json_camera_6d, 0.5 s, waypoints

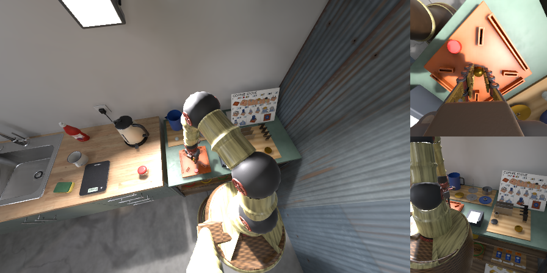R -84 176 1041, 0 50 86, -89 -39 23, 23. Base. Camera 1895, 0 -50 -87
{"arm": {"position": [-0.084, 0.176, 1.041], "rotation": [-0.449, 0.772, -0.450, -0.894, -0.388, 0.225], "gripper": 0.023}, "base": [0.000, 0.000, 0.000]}

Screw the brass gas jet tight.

{"arm": {"position": [-0.083, 0.175, 1.041], "rotation": [-1.000, 0.011, -0.014, -0.016, -0.865, 0.501], "gripper": 0.000}, "base": [0.000, 0.000, 0.000]}
